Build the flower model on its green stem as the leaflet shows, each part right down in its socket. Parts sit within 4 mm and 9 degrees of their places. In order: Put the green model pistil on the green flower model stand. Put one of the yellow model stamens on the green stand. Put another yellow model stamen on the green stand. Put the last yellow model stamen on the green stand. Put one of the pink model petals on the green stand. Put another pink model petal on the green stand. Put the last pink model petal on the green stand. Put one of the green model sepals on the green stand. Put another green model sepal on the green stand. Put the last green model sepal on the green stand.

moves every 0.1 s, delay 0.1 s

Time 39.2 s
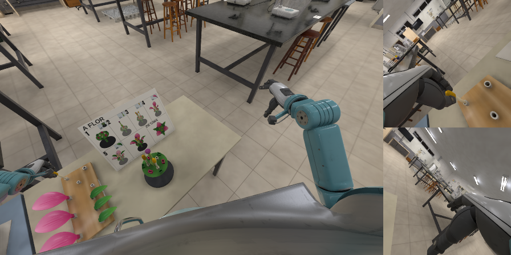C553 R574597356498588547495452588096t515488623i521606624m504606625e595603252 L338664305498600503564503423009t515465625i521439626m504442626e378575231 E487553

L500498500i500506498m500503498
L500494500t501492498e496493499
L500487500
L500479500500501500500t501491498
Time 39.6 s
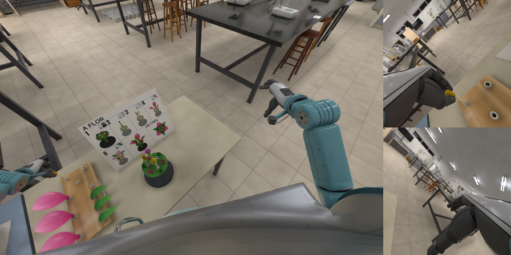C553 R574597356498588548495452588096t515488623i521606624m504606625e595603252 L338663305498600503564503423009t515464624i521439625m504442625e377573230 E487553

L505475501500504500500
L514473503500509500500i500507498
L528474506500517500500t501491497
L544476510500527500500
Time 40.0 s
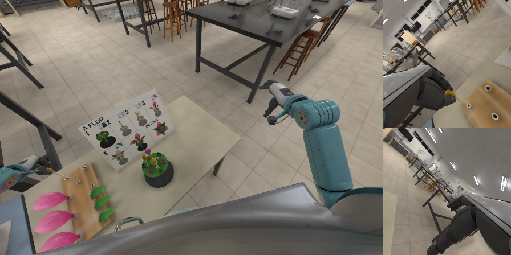C553 R574597356498588547495452588096t515488623i521606624m504606625e595603252 L342652306497600503556504417008t515464625i522439625m504442625e372565224 E487553

L556479513500535499500t501489497i499507498m500504499
L563480514500538499500i499508498
L565481515500539499500
L566481515500540500500t501489496
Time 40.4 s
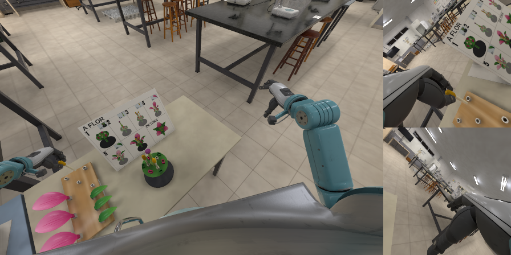C553 R574597356498588547495452588096t515488623i521606624m504606625e595603252 L365643311499600503511504401008t515464625i522439626m504443625e370558224 E487553

L567481516500541500500
L567482516500541499500
L567482516500541499500
L567482516500540499500e510510533
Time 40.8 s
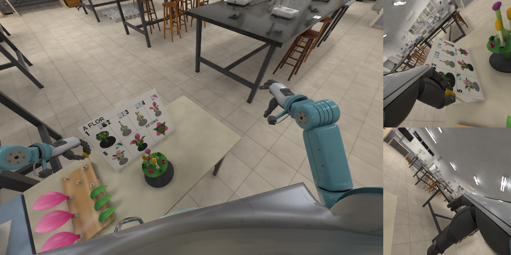C553 R574597356498588547495452588096t515488623i521606624m504606625e595603252 L392636317501600503454503411007t515463624i522439626m504443625e371560232 E487553

L567482516500540499500e514510540
L566482516500540499500e519510546
L566483515500540500500
L566483515500540500500
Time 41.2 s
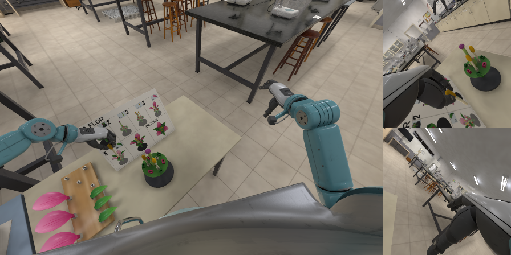C553 R574597356498588548495452588096t515488623i521606624m504606625e595603252 L420628324503600502413504451007t515463624i522439626m504443625e379564250 E487553

L566485512500540500500
L566487508499539500500
L558494500499534500500
L546503491500527500500e531502528
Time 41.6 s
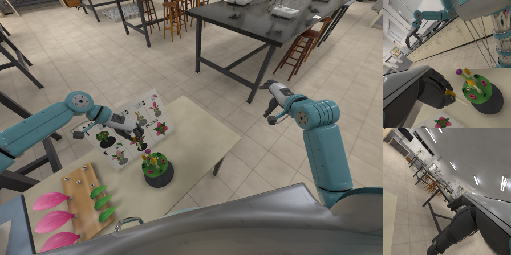C553 R574597356498588547495453588096t515488623i521606624m504606625e595603252 L448622328504600500400504506007t515463624i522439626m504443625e396566271 E487553

L529514486500518500500
L512523486500509500500
L502524489500503500500
L500519494
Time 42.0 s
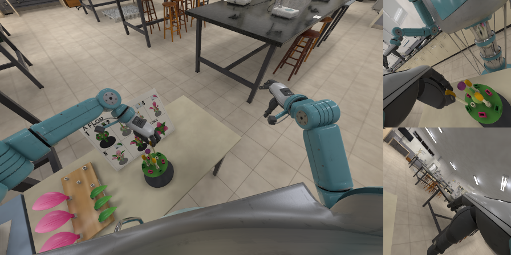C553 R574597356498588547495452588096t515488623i521606624m504606625e595603252 L458627323503600499404503528007t515463624i522439626m504443625e401568274 E487553

L500511499
hold
hold
hold
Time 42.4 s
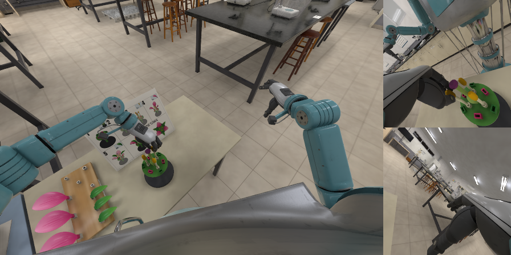C553 R574597356498588548495452588096t515488623i521606624m504606625e595603252 L458633322503600499404504529007t515463624i522439626m504443625e401571273 E487553

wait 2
L498502501500500498500
L496504501499500496500
L497508501
L499510500
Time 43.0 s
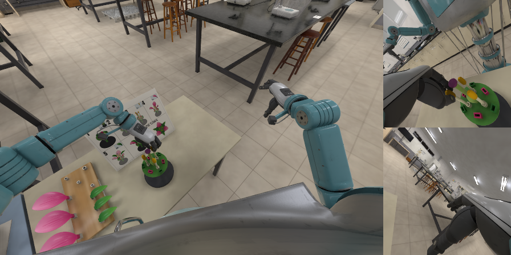C553 R574597356498588547495452588096t515488623i521606624m504606625e595603252 L457634322507600498404507529007t515463624i522439626m504443625e402572272 E487553

L500511500t501490497i499509497
L500510500500500500500
L500506500
L500503500
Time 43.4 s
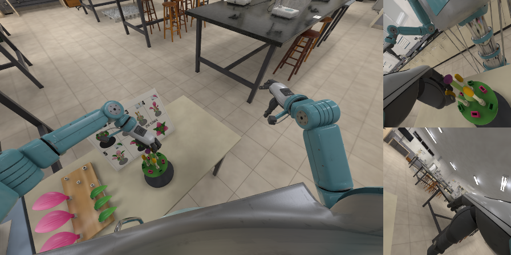C553 R574597356498588547495452588096t515488623i521606624m504606625e595603252 L457638322507600498404507529007t515464624i521439626m504443625e403574272 E487553

hold
hold
Lt501495499i499504499m500501500
Lt501500500i500501500m500501500
Lt500501500i500499500m500499500
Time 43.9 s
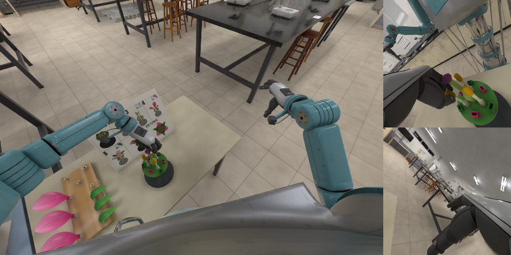C553 R574597356498588548495452588096t515488623i521606624m504606625e595603252 L457638322507600498404507529008t515464625i521439626m504443625e403574272 E487553

Lt500501500i500498500m500498500
Lt500502500i500498500m500497500
Lt500503500i500497500m500496500
Lt500508500i500492500m500491500
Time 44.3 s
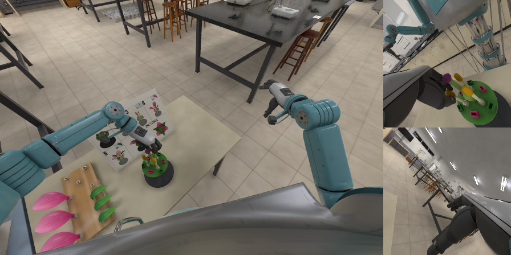C553 R574597356498588547495452588096t515488623i521606624m504606625e595603252 L457638322507600498404507529012t515466625i521437626m504441625e403574272 E487553

Lt500513500i500488500m500487500
Lt500516500i500484500m500484500
Lt500518500i500483500m500483500
Lt500518500i500483500m500482500
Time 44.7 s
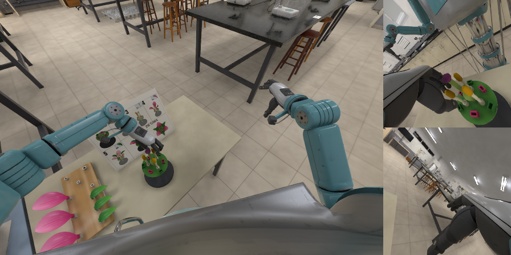C553 R574597356498588547495452588096t515488623i521606624m504606625e595603252 L457638322507600498404507529037t515478625i521425626m504428625e403574272 E487553

Lt500514499i500488499m500486500
Li500495499
hold
L500497500
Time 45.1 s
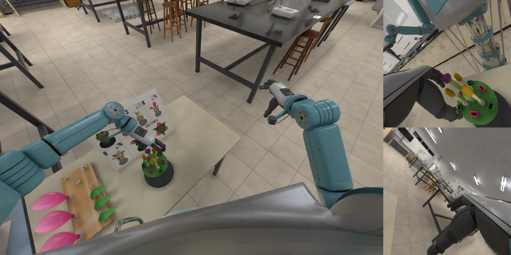C553 R574597356498588547495452588096t515488623i521606624m504606625e595603252 L457638322507600498404507529073t515497624i522408625m504409625e403574272 E487553

L501491500
L501481500
L501470500e489486501
L497465496e484483499
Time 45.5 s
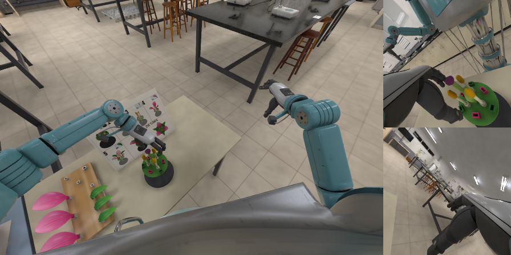C553 R574597356498588547495452588096t515488623i521606624m504606625e595603252 L458635322507600498404507529074t515497624i522409625m504409625e402573272 E487553

L490468488500502500500
L480480477500503501500
L468496466500505503500
L460511458500507504500
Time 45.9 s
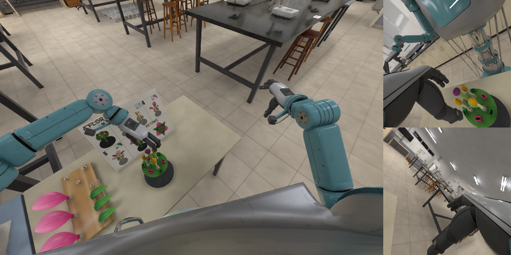C553 R574597356498588548495452588096t515488623i521606624m504606625e595603252 L452622316505600498405506531074t515497624i522409625m504409625e390566265 E487553

L456519455499508504500
L456524455499508504500
L456526456498509504500e479495466
L456526456498510504500e482493469
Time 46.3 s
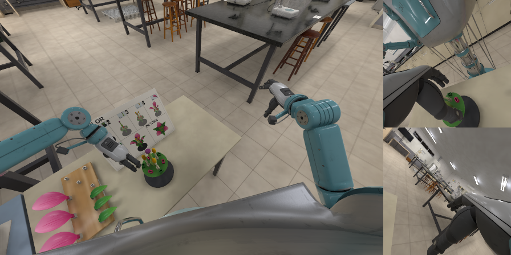C553 R574597356498588548495452588096t515488623i521606624m504606625e595602252 L434630297499600498409500542074t515497624i522409625m504409625e380565250 E487553

L456526455497510504500
L456525454496510505500
L456523453496511505500
L456522454496511504500
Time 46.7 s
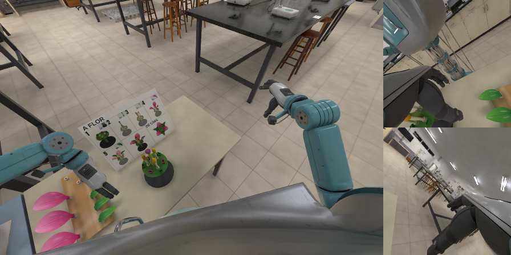C553 R574597356498588547495452588096t515488623i521606624m504606625e595603252 L415641278493600494416497555074t515497624i522409625m504409625e374563237 E487553

L456521454495512504500
L456522455494512504500
L457524456493513504500
L462528461494512503500
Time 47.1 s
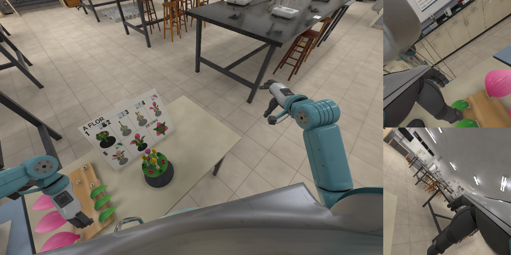C553 R574597356498588548495452588096t515488623i521606624m504606625e595603252 L396650258486598489427497569074t515497624i522409625m504409625e371562229 E487553

L471532469495509503500
L481536479496506502500e507515506
L490537490e509518512
L495531496
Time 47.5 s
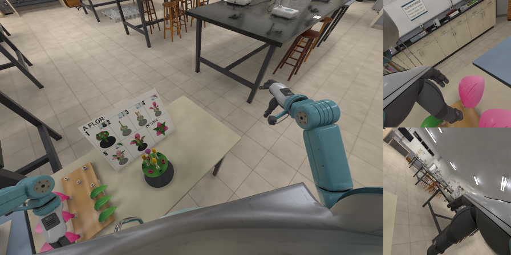C553 R574597356498588547495452588096t515488623i521606624m504606625e595603252 L385664246482597484436501577074t515497624i522409625m504409625e374567230 E487553

L498521498
L500512499
hold
hold
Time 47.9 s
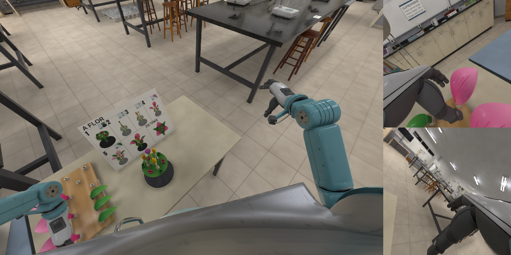C553 R574597356498588548495452588096t515488623i521606624m504606625e595603252 L384672245482597484436501577074t515497624i522409625m504409625e376571232 E487553

hold
L496499498
L492499494
L488499491
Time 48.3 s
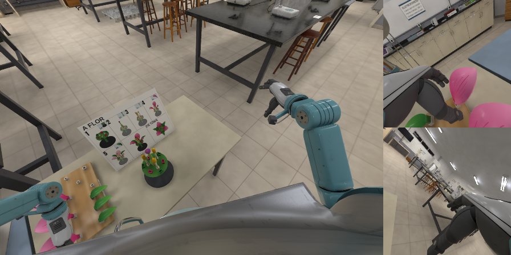C553 R574597356498588548495452588096t515488623i521606624m504606625e595603252 L382672244482597484436500577074t515497624i522409625m504409625e376571231 E487553

L486499490501501500500
L487498490
L490499492
L494499495
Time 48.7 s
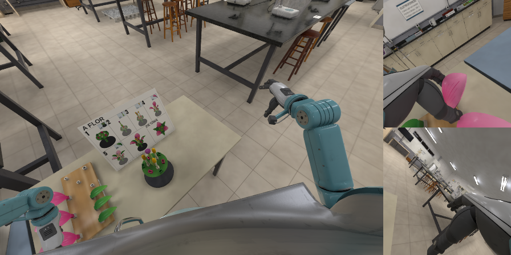C553 R574597356498588548495452588096t515488623i521606624m504606625e595603252 L377671241481597485437500578074t515497624i522409625m504409625e374569228 E487553

hold
L500500500
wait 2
Lt500493500i500506500m500505500
hold
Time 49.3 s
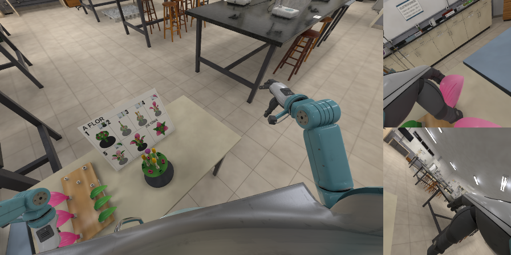C553 R574597356498588547495452588096t515488623i521606624m504606625e595603252 L377671240481597485437500578074t515497624i522409625m504409625e374569228 E487553

Lt500493500i500506500m500505500
Lt500500501i499500500m500505500
Lm500505500
Lm500505500
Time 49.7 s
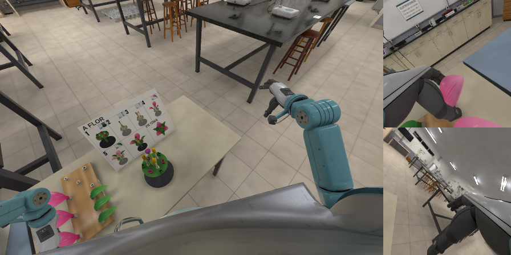C553 R574597356498588547495452588096t515488623i521606624m504606625e595603252 L377671240481597485437500578064t515493624i521413625m504415626e374569228 E487553

Lt500501500m500505500
Lt500502500m500505500
Lm500505500
Lt500502500m500505500
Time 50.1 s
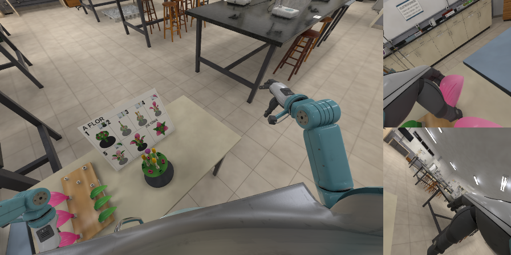C553 R574597356498588547495452588096t515488623i521606624m504606625e595603252 L377671240481597485437500578064t515496625i521412625m504421626e374568228 E487553

Lt501497500i500503501m500500499
Lt501492500i500506500m500500499
L500498500t501491500i500506500
L500494500m500502500
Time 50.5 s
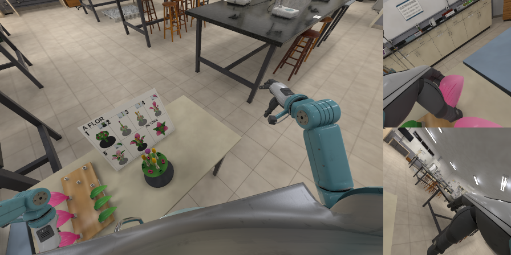C553 R574597356498588547495452588096t515488623i521606624m504606625e595603252 L377671240481597485437500578061t515494625i521415625m504423625e374568228 E487553

L500487500t500493500i500505500m500504500
L500480500t500493500i500506500
L503475502500499501500t500493500m500504500
L510473507500497501500
